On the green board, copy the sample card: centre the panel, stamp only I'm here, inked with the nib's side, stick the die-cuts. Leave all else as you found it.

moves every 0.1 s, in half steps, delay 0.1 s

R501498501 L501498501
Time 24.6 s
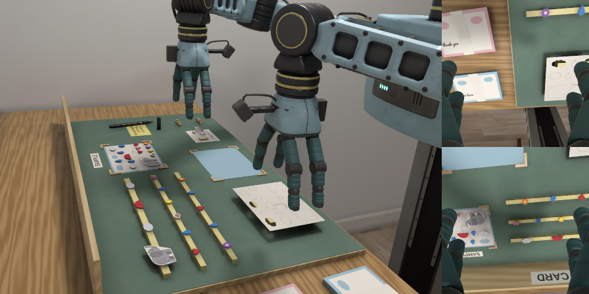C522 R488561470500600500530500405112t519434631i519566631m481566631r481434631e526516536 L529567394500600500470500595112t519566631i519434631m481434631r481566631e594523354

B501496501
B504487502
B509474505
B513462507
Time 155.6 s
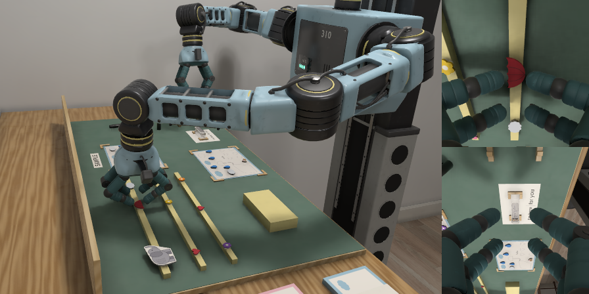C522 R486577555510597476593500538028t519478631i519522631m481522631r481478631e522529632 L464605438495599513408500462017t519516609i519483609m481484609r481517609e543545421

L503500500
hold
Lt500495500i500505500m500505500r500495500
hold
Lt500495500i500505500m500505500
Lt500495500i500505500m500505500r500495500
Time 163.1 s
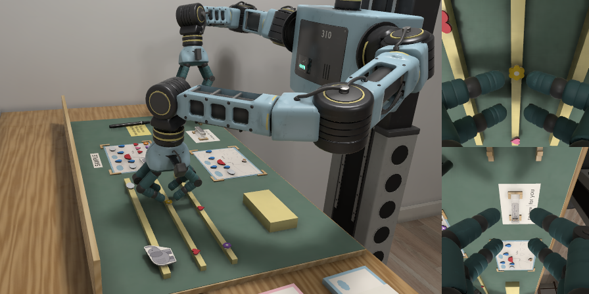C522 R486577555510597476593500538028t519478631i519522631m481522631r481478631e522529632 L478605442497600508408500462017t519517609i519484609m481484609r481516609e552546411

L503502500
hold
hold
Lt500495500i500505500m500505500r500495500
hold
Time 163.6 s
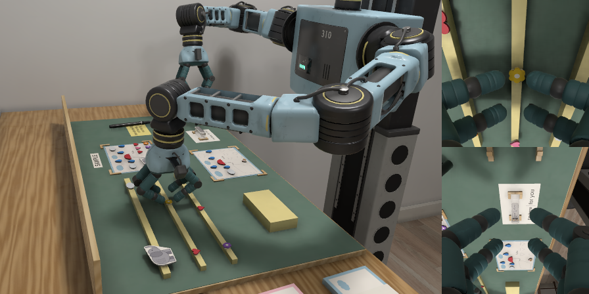C522 R486577555510597476593500538028t519478631i519522631m481522631r481478631e522529632 L478605442497600508408500461016t519516609i519484609m481485609r481515609e552547411

Lt500495500i500505500m500505500r500495500
Lt500495500i500505500m500505500r500495500
Lt500500499i500505500m500505500r500495500
Lt500501500i500505500m500505500r500495500
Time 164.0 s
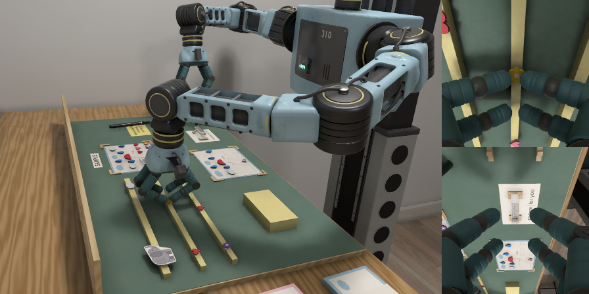C522 R486577555510597476593500538028t519478631i519522631m481522631r481478631e522529632 L478605442497600508408500461004t519511609i519490609m481491609r481509609e552547411

Li500505500m500505500r500495500
Lt500498500i500501499m500501499r500499499
Lt500496498i500502497m500502497r500498497
Li500502497m500501497
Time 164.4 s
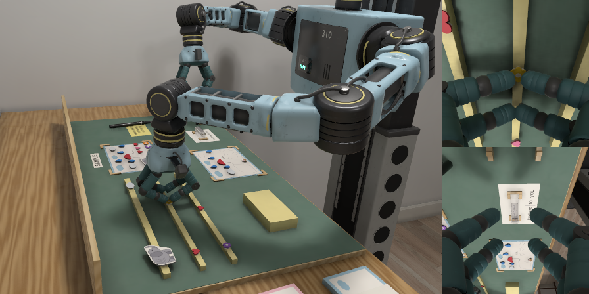C522 R486577555510597476593500538028t519478631i519522631m481522631r481478631e522529632 L478605442497600508408500461004t519511609i519491610m481493609r481507609e552547411

L503492503i500504497m500502498r500498498
L507476507t500497499
L521464531
L540462565
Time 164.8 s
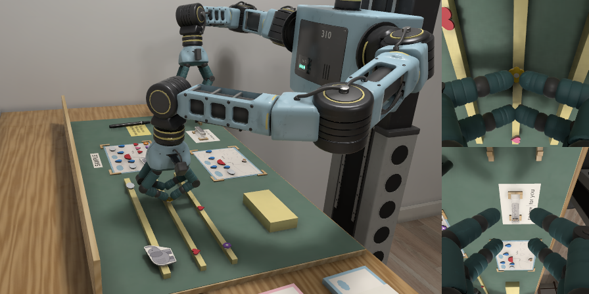C522 R486577555510597476593500538028t519478631i519522631m481522631r481478631e522529632 L479602443497600508408500461004t519511609i519491609m481493608r481507608e552546411

L558470599
L568480620
L573490627
L576496630
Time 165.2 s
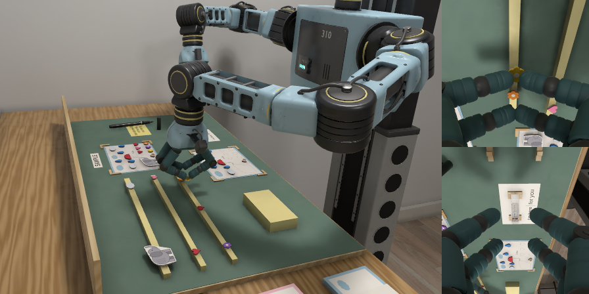C522 R486577555510597476593500538028t519478631i519522631m481522631r481478631e522529632 L488598459496600507408499461004t519511610i519491609m481493608r481507608e553546410

L576500630
L577500628
L577500628
L576500630
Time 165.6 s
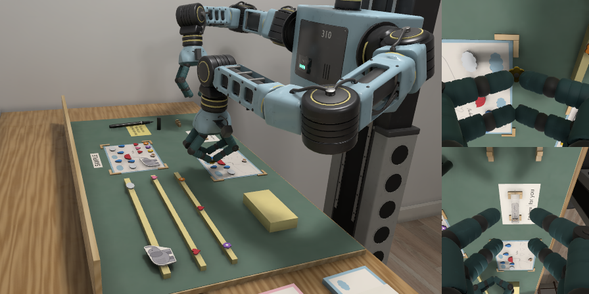C522 R486577555510597476593499538028t519478631i519522631m481522631r481478631e522529632 L502598484496600507408499461004t519511610i519491609m481493608r481507608e547549417

L576508627501500499500
L573524621
L561536602e469524564
L544540572
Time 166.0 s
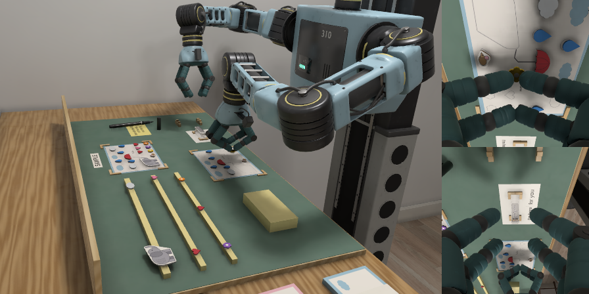C522 R486577555510597476593500538028t519478631i519522631m481522631r481478631e522529632 L513601503496600507408500461004t519511610i519491609m481493608r481507608e542552426

L527532542
L513518518
hold
hold
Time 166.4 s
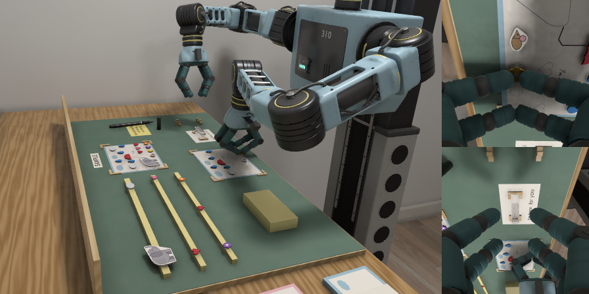C522 R486577555510597476593500538028t519478631i519522631m481522631r481478631e522529632 L517606511497600508408500461004t519511610i519491609m481493608r481507608e539555433

hold
L501504499500498500500
L501508499
L501510499t500497497i500504498
L501510499
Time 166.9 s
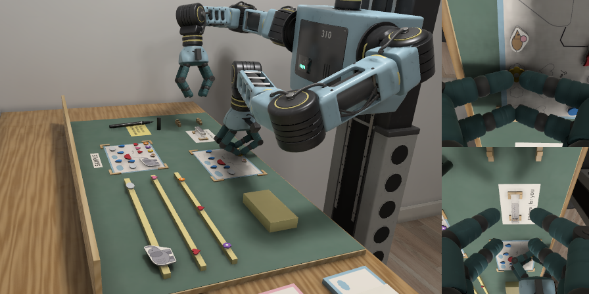C522 R486577555510597476593500538028t519478631i519522631m481522631r481478631e522529632 L517607511497600508408500460004t519511610i519491609m481493608r481507608e539556433

hold
hold
hold
Lt500498499i500502499m500501499r500499499
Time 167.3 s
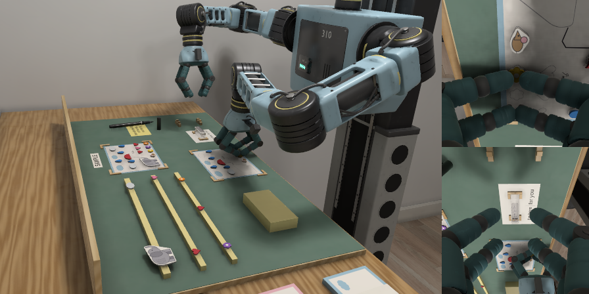C522 R486577555510597476593500538028t519478631i519522631m481522631r481478631e522529632 L517607511497600508408500460004t519511609i519491609m481493608r481507608e539556433

L501500499t500499500i500500501m500501500r500501500
L501494499t500502500i500498500m500498500r500502500
L500490497t500505500i500495500m500495500r500504500
L493490493501500501500i500495500m500495500r500504500
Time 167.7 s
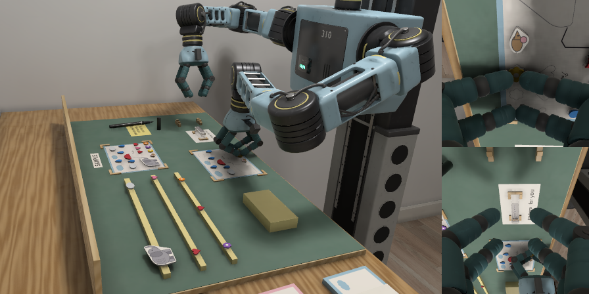C522 R486577555510597476593500538028t519478631i519522631m481522631r481478631e522529632 L517607511497600508408500460005t519511609i519490610m481493608r481508608e539556433

L484494491503500503500t500503500i500495500m500494500r500506500
L486502492m500495501r500505501
L493510496
L499510499
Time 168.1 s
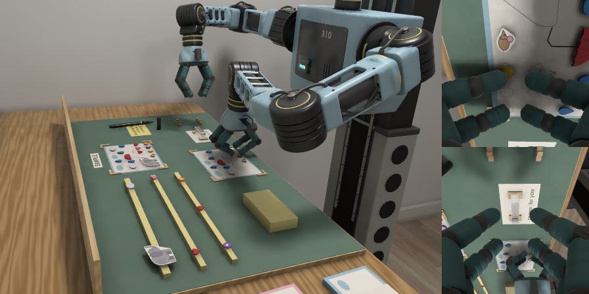C522 R486577555510597476593500538028t519478631i519522631m481522631r481478631e522529632 L515607510496600509408500460014t519515609i519485610m481487608r481513609e540555432

hold
L501498499i500500501
L501490496
L498476484
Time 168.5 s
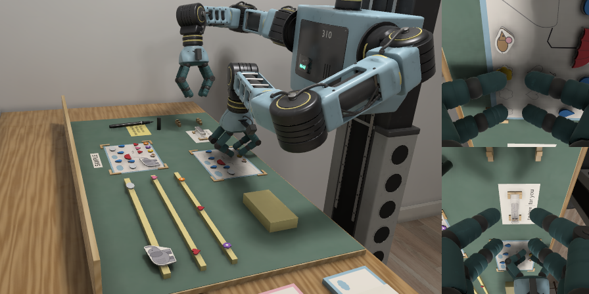C522 R486577555510597476593500538028t519478631i519522631m481522631r481478631e522529632 L514607509496600509408500460014t519515609i519485608m481485609r481514609e540556432

L496462463
L488456423
L481458383
L476470354500502500500
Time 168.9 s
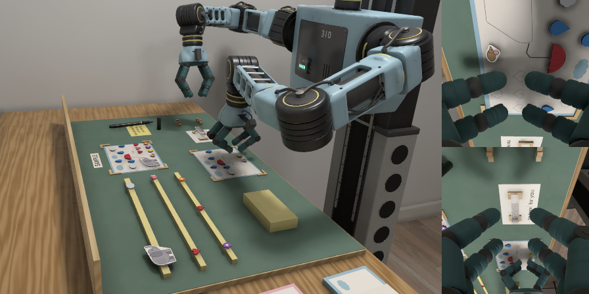C522 R486577555510597476593500538028t519478631i519522631m481522631r481478631e522529632 L513601501496599509408500460014t519515609i519485609m481485609r481514609e541553427

L473484339499502499500
L474494335
L473498334
L473500334
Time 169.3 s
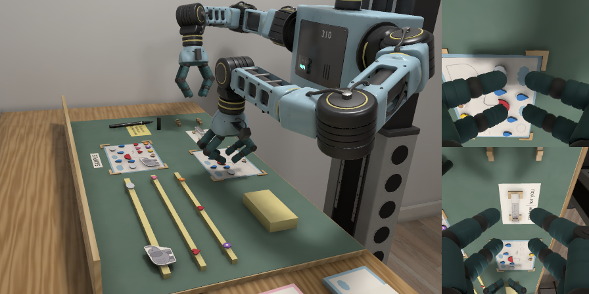C522 R486577555510597476593500538028t519478631i519522631m481522631r481478631e522529632 L507598471496600509408500461014t519515609i519485609m481485609r481514609e558547407

L473500334496502499500
L473500334
L471500335
L473500337497500500500
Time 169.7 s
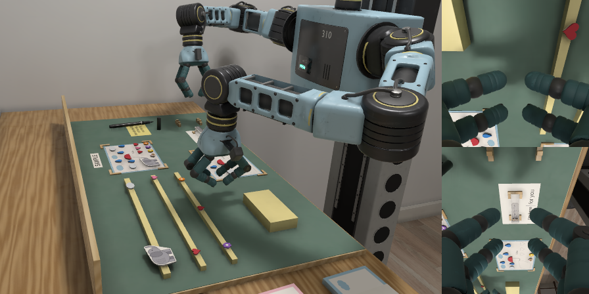C522 R486577555510597476593500538028t519478631i519522631m481522631r481478631e522529632 L502598442497600508408501462014t519515609i519485609m481485609r481514609e570544399

L473500337
L473502337497500500500
L473506342
L480514370496500502500
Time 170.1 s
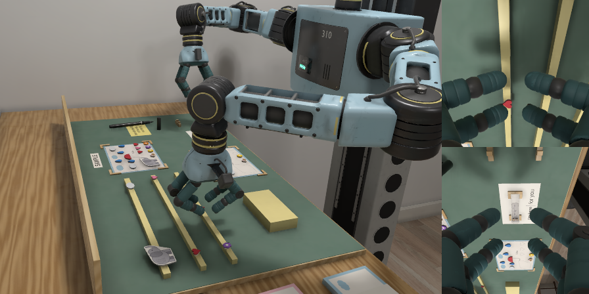C522 R486577555510597476593500538028t519478631i519522631m481522631r481478631e522529632 L497599414498600508407501462014t519515609i519485609m481485609r481515609e574542397

L486518407496500502500
L493514449
hold
L498502496
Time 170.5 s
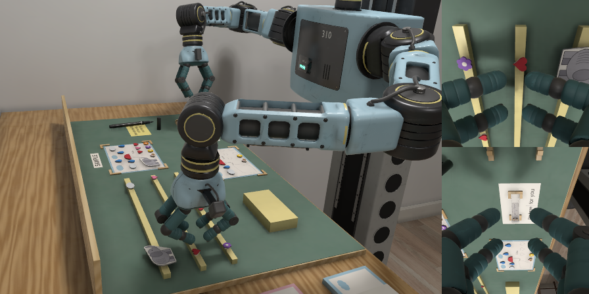C522 R486577555510597476593500538028t519478631i519522631m481522631r481478631e522529632 L495601402497600507407500462014t519515609i519485609m481485609r481515609e574542397

L500500500
hold
L501500501
L501508501
L500516500
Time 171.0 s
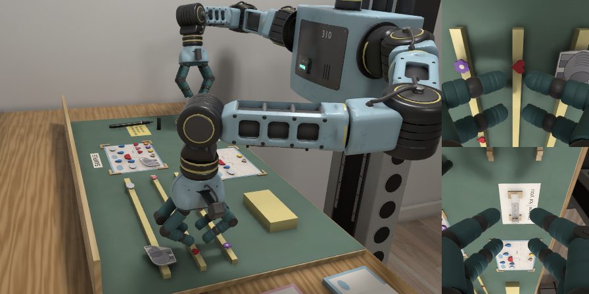C522 R486577555510597476593500538028t519478631i519522631m481522631r481478631e522529632 L495601401497600506407500462014t519515609i519485609m481485609r481515609e573542398

L500522500
L497520500
L499514501
hold
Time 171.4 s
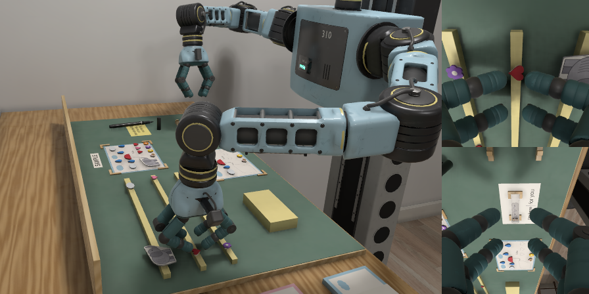C522 R486577555510597476593500538028t519478631i519522631m481522631r481478631e522529632 L495605401497600506407500462014t519515609i519485609m481485609r481515609e573543398

L503502500
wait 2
Lt500495500i500505500m500505500r500495500
hold
Lt500495500i500505500m500505500r500495500
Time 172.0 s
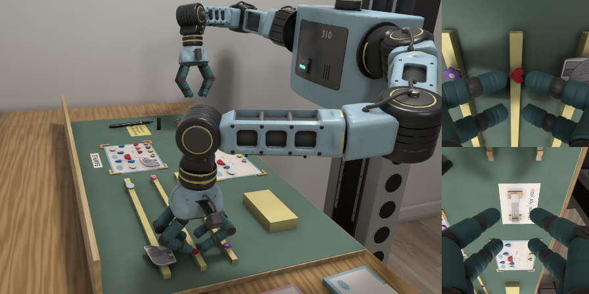C522 R486577555510597476593500538028t519478631i519522631m481522631r481478631e522529632 L495605401497600506407500462010t519513609i519487609m481487609r481513609e573544398

Lt500495500i500505500m500505500r500495500
Lt500495500i500501500m500505500r500495500
Lt500500501i500499500m500505500r500495500
Lt500499498i500502498m500500499r500499499
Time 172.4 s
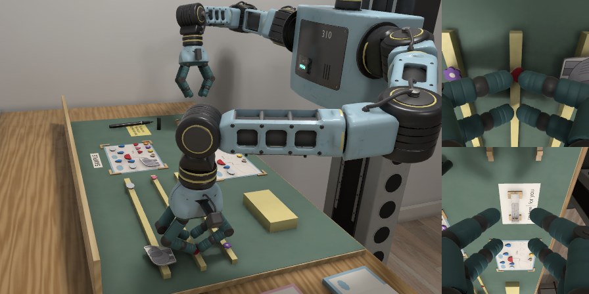C522 R486577555510597476593500538028t519478631i519522631m481522631r481478631e522529632 L494605401497600506407500462004t519510610i519490610m481492609r481508609e573544398

Lt500499498i500504497m500501498r500499498
L503492506i500504498
L503476511t500497499
L508464538
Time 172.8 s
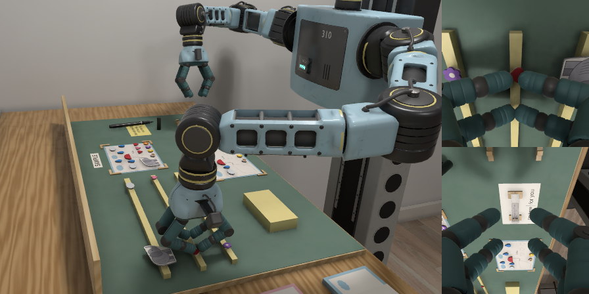C522 R486577555510597476593500538028t519478631i519522631m481522631r481478631e522529632 L495605402497600506407500462004t519510609i519490609m481493608r481507608e573543398

L513460579e504486496
L519468617i500504498e499490499
L524480638
L525490648
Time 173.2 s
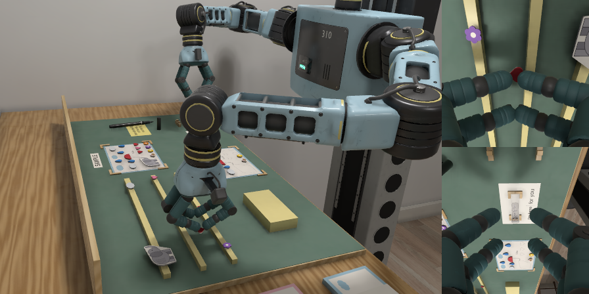C522 R486577555510597476593500538028t519478631i519522631m481522631r481478631e522529632 L497599415497600506407499462003t519509610i519490610m481493608r481507608e573541397

L527498649
L527500652
L525500651501498499500
L525498651
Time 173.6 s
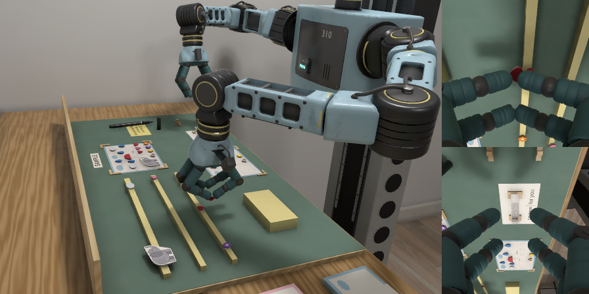C522 R486577555510597476593499538028t519478631i519522631m481522631r481478631e522529632 L501598441497600505408499462003t519509610i519490610m481493608r481507608e567544400

L525498651
L525500651
L525500651e424516560
L525500651503500500500e421516571
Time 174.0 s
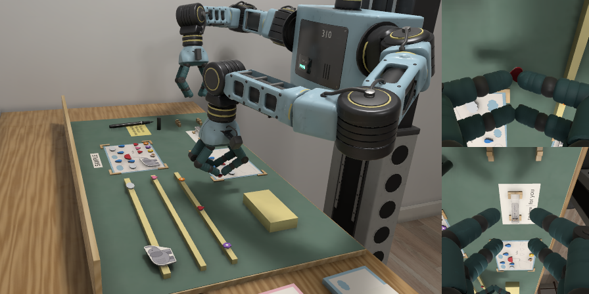C522 R486577555510597476593500538028t519478631i519522631m481522631r481478631e522529632 L505598467497600505408499461003t519509610i519490610m481493608r481507608e555547409

L527498649e423514578
L525508645
L525524639
L520536618
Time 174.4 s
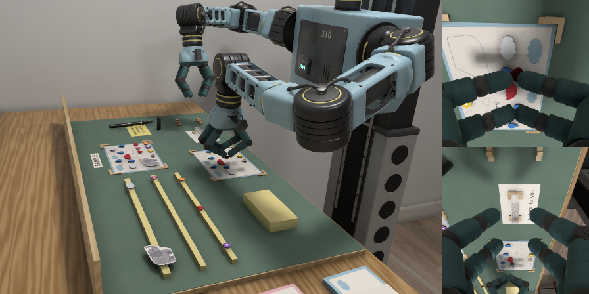C522 R486577555510597476593500538028t519478631i519522631m481522631r481478631e522529632 L509599493498600505408500461003t519509610i519490610m481493608r481507608e542550424

L516540584
L511532549
L508520521
hold
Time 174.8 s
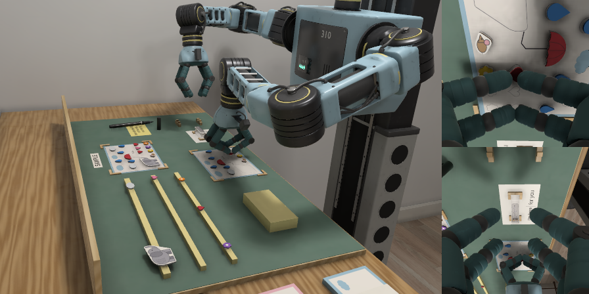C522 R486577555510597476593500538028t519478631i519522631m481522631r481478631e522529632 L511605507498600506408500461003t519509610i519490610m481493608r481507608e538553432

hold
hold
hold
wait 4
L500504497
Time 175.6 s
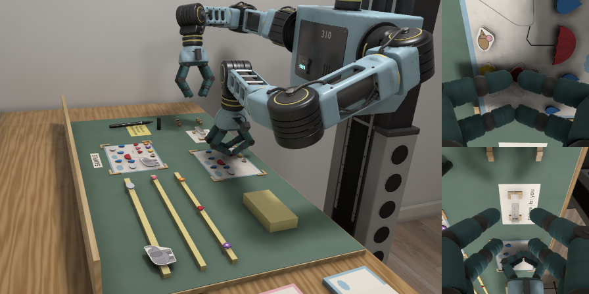C522 R486577555510597476593500538028t519478631i519522631m481522631r481478631e522529632 L511606508497600506408500461003t519509610i519490610m481493608r481507608e538554433

L497508497500502500500t500498499i500505496
L497510497
L500508497
L501506499
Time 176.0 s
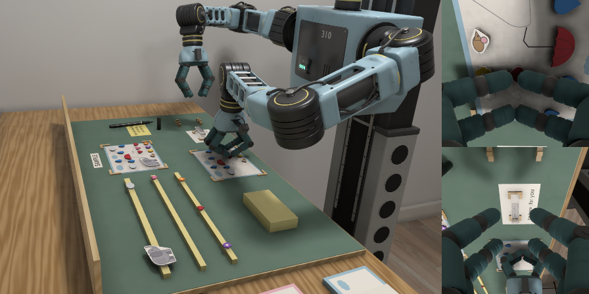C522 R486577555510597476593500538028t519478631i519522631m481522631r481478631e522529632 L510607508498600506408500462003t519509610i519490609m481493608r481507608e539554433

hold
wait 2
L501502499t500499500i500502499m500501500r500499500
L501498499t500500501i500500501m500499500r500499500
L501494499t500502500i500498500m500498500r500502500
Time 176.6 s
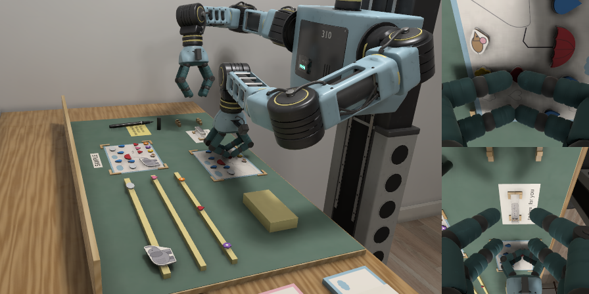C522 R486577555510597476593500538028t519478631i519522631m481522631r481478631e522529632 L510608508498600506408500462004t519509609i519490609m481493608r481507608e539554433

L500490497t500505500i500495500m500495500r500505500
L494490494503498503500t500506500i500494500m500494500r500507500
L486492492507498504500t500504500i500497500r500507501
L487502493m500496501
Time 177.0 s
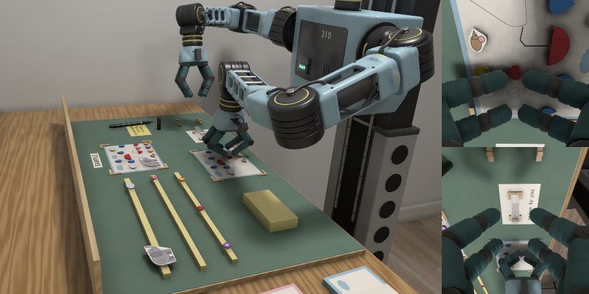C522 R486577555510597476593500538028t519478631i519522631m481522631r481478631e522529632 L510606507497600507408500461013t519514610i519485609m481488608r481511608e539554432

L493510496
L500512497
hold
L500500497
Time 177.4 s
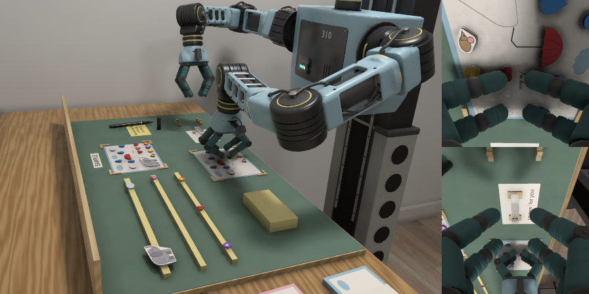C522 R486577555510597476593500538028t519478631i519522631m481522631r481478631e522529632 L508607507496599509408500461013t519515610i519486608m481486609r481515609e539555431

L500490494
L500476486i500499502
L502464469
L504458432
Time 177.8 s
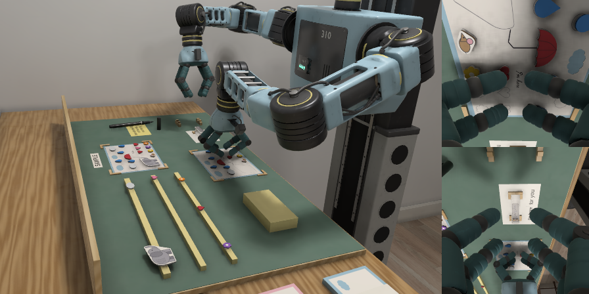C522 R486577555510597476593499538028t519478631i519522631m481522631r481478631e522529632 L508605505496600509408500461014t519515610i519485609m481485609r481515609e540554430

L503458395
L502468364i500500499
L502482350
L501492344499500499500
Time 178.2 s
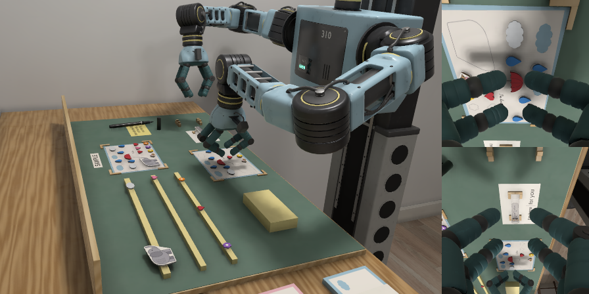C522 R486577555510597476593500538028t519478631i519522631m481522631r481478631e522529632 L508598484495599510408500461014t519515610i519485609m481485609r481515609e550549414

L501498344
L501500344
L503500343
L503500343497502500500
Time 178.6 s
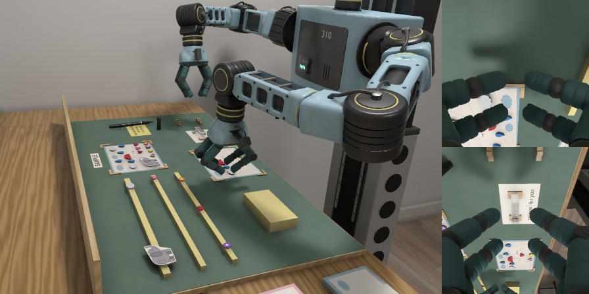C522 R486577555510597476593500538028t519478631i519522631m481522631r481478631e522529632 L508598457496599510408500461014t519515610i519485609m481485609r481515609e567546401

L501500344
L503500346
L503500346496500499500
L502502347
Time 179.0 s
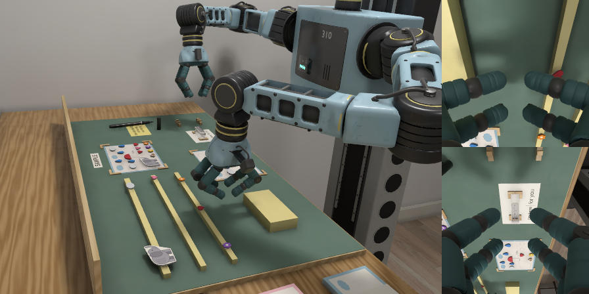C522 R486577555510597476593500538028t519478631i519522631m481522631r481478631e522529632 L508598430496600509407500462014t519515610i519485609m481485609r481515609e580542395

L500508354
L501514383
L502516416
L503512456
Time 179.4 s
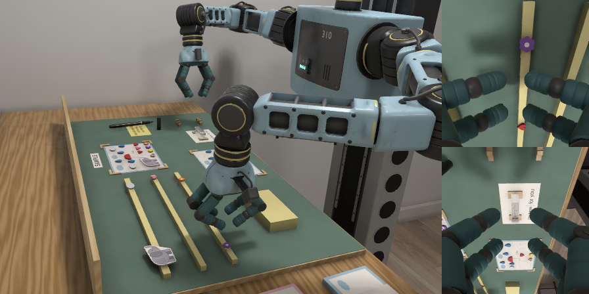C522 R486577555510597476593500538028t519478631i519522631m481522631r481478631e522529632 L508600410497600508408500462014t519515610i519485609m481485609r481515609e585541394

L502506483
hold
hold
hold
hold
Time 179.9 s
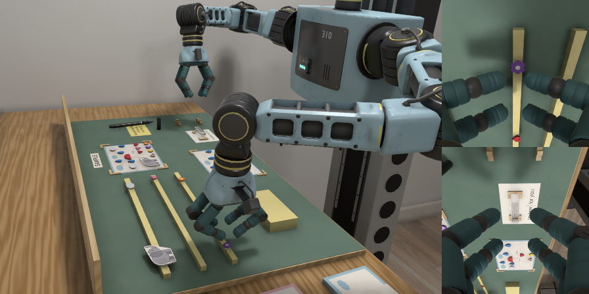C522 R486577555510597476593500538028t519478631i519522631m481522631r481478631e522529632 L508601406497600508408500462014t519515610i519485609m481485609r481515609e586541394

hold
L500500503e494494500
hold
hold
hold
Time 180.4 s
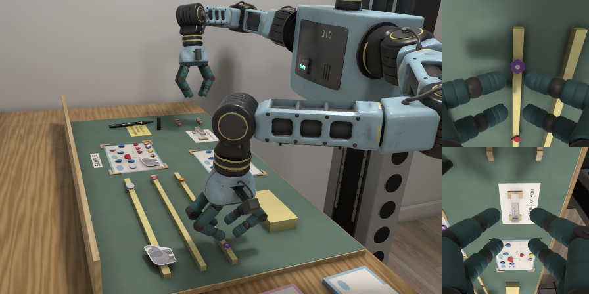C522 R486577555510597476593500538028t519478631i519522631m481522631r481478631e522529632 L508601407497600508408500462014t519515610i519485609m481485609r481515609e585540394

hold
L501506501
L500514500
L500520500
L501520499
L503514500
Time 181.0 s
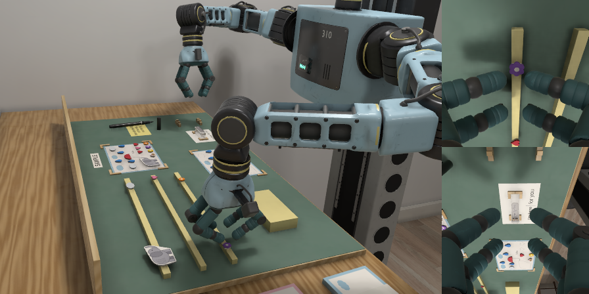C522 R486577555510597476593500538028t519478631i519522631m481522631r481478631e522529632 L507604407497600508408500462014t519515610i519485609m481485609r481515609e585541394

hold
L501502501
hold
hold
Lt500495499i500505500m500505500r500495500
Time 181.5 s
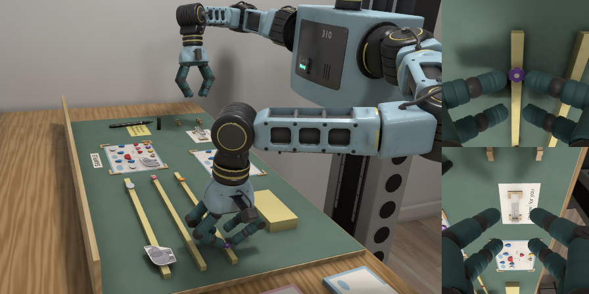C522 R486577555510597476593500538028t519478631i519522631m481522631r481478631e522529632 L507605407497600508408500462014t519515610i519485609m481485609r481515609e585541394

hold
Lt500495500m500505500r500495500
Lt500495500i500505500m500505500r500495500
Lt500501500i500505500m500505500r500495500
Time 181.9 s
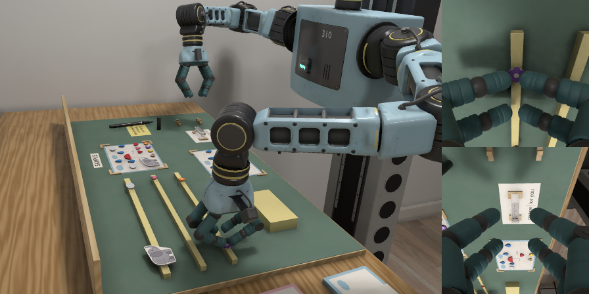C522 R486577555510597476593500538028t519478631i519522631m481522631r481478631e522529632 L507605407497600508408500462005t519511609i519489609m481490609r481510609e585541394

Lt500501500m500505500r500495500
L503492506t500498499i500501499m500501499r500499499
L502476513t500496498i500502498m500502498r500498498
L503464541
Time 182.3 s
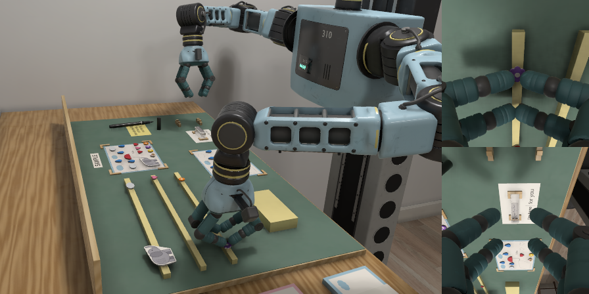C522 R486577555510597476593500538028t519478631i519522631m481522631r481478631e522529632 L508605407497600508408500462004t519511610i519491610m481493609r481507609e585541394

L507462583t500496498i500504497m500502498r500498498
L509470621
L511482643
L511490651
